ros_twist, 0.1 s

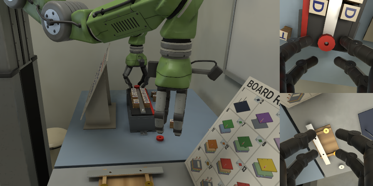R 377 -442 192, 0 0 -100, -34 -94 0, 28, tips 18 -22 147, 18 21 147, -18 22 147, -18 -22 147. L 356 130 88, 0 0 -100, -98 -18 0, 39, tips 19 28 147, 18 -28 146, -18 -21 146, -18 21 146. Base. Camera 258 -884 434, 11 93 -36, 99 -11 2

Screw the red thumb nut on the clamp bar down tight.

right_twist: {linear: {x: 0.000, y: 0.000, z: 0.000}, angular: {x: 0.00, y: 0.00, z: 0.00}}
right_gripper: {position: 0.028}
right_thumb: {thumb_x: 0.000, thumb_y: 0.000, thumb_z: 0.000}
right_index: {index_x: 0.000, index_y: 0.000, index_z: 0.000}
right_middle: {middle_x: 0.000, middle_y: 0.000, middle_z: 0.000}
right_ring: {ring_x: 0.000, ring_y: 0.000, ring_z: 0.000}
left_twist: {linear: {x: 0.000, y: -0.002, z: 0.035}, angular: {x: 0.00, y: 0.01, z: 0.80}}
left_gripper: {position: 0.034}
left_thumb: {thumb_x: 0.005, thumb_y: -0.017, thumb_z: -0.006}
left_index: {index_x: 0.000, index_y: 0.010, index_z: -0.006}
left_middle: {middle_x: 0.000, middle_y: 0.000, middle_z: 0.000}
left_ring: {ring_x: 0.000, ring_y: 0.000, ring_z: 0.000}
cmd_vel: {linear: {x: 0.000, y: 0.000}, angular: {z: 0.00}}
